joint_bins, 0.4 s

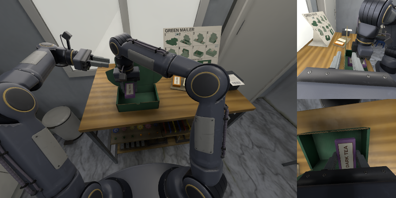R joints -29 40 17 62 -25 93 46, 473 28 99, 1 0 -100, 2 100 0, 51. L joints -3 32 -15 60 63 98 84, 544 121 219, -2 -97 -24, -100 2 1, 30. Torso joints 273. Base. Camera 51 -10 485, 66 -9 -74, -14 -99 0

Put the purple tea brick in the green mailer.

136 131 125 155 127 98 131 112 128 128 128 128 128 128 128 70 128 128 128 128
